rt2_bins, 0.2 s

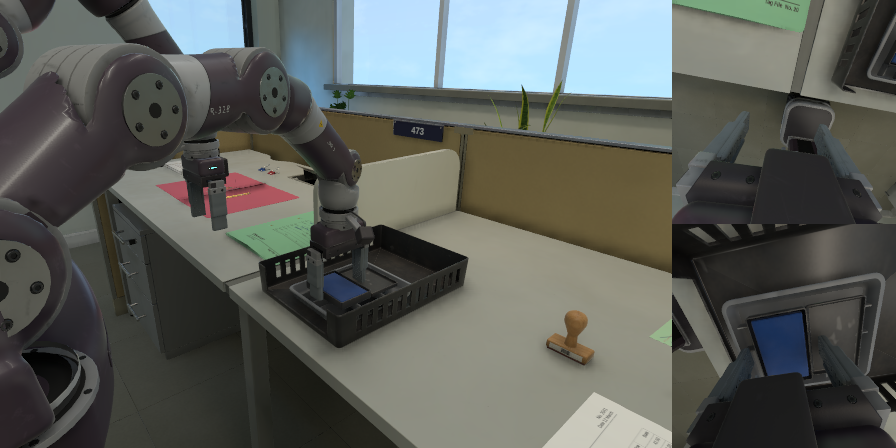R 554 29 794, 2 3 -100, 100 0 2, 93. L 407 262 896, 0 0 -100, 0 -100 0, 94. Camera 101 -525 1178, 59 73 -35, 78 -63 0

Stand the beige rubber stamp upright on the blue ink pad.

0 124 126 149 127 125 119 2 128 128 128 128 128 128 0
